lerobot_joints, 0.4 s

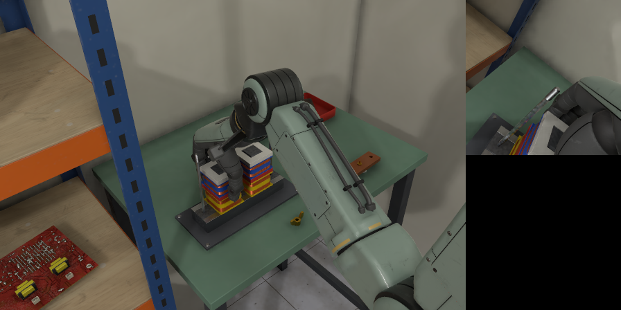R joints -1 6 110 7 -79 -10, 598 48 883, 0 0 -100, 98 20 0, 54, tips 19 19 149, 27 92 150, 5 92 150, -16 90 145. Torso joints 684. Base. Camera 2 288 1440, 72 -33 -61, -45 -89 -6
{"j1.pos": -0.6, "j2.pos": 5.6, "j3.pos": 110.3, "j4.pos": 6.6, "j5.pos": -79.5, "j6.pos": -9.9, "grip.pos": 47, "thumb_x.pos": 19.4, "thumb_y.pos": 18.9, "thumb_z.pos": 148.7, "index_x.pos": 27.4, "index_y.pos": 91.8, "index_z.pos": 150.1, "middle_x.pos": 5.2, "middle_y.pos": 92.2, "middle_z.pos": 150.0, "ring_x.pos": -16.3, "ring_y.pos": 89.6, "ring_z.pos": 145.1, "t1.pos": 684.4, "forward.pos": 0.0, "left.pos": 0.0, "turn_left.pos": 0.0}

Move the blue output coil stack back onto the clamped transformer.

{"j1.pos": -0.7, "j2.pos": 5.6, "j3.pos": 110.3, "j4.pos": 6.3, "j5.pos": -79.4, "j6.pos": -9.5, "grip.pos": 54, "thumb_x.pos": 19.4, "thumb_y.pos": 13.5, "thumb_z.pos": 148.6, "index_x.pos": 27.4, "index_y.pos": 97.3, "index_z.pos": 150.1, "middle_x.pos": 5.2, "middle_y.pos": 97.3, "middle_z.pos": 150.0, "ring_x.pos": -16.3, "ring_y.pos": 96.2, "ring_z.pos": 145.1, "t1.pos": 684.4, "forward.pos": 0.1, "left.pos": 0.0, "turn_left.pos": 0.0}
